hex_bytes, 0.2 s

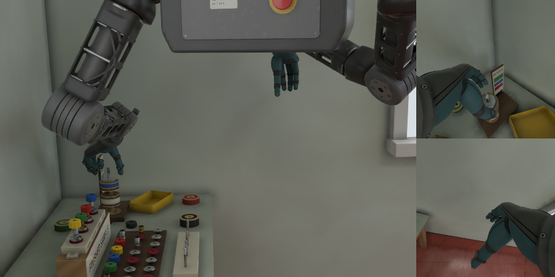R 201 224 1631, 0 100 0, 33 0 94, 96, tips 15 -12 123, 21 106 124, 4 106 125, -13 107 122. L -306 447 1644, 15 91 38, 94 0 -35, 65, tips 15 -7 124, 24 -87 125, 6 -87 126, -10 -40 66. Base. Camera 591, -1 21 98, 100 3 0

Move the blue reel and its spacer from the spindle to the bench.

8008008008008008000008008008008008008008008008008008008007AE805899800800800514800800800800800800800800800800800800800800800
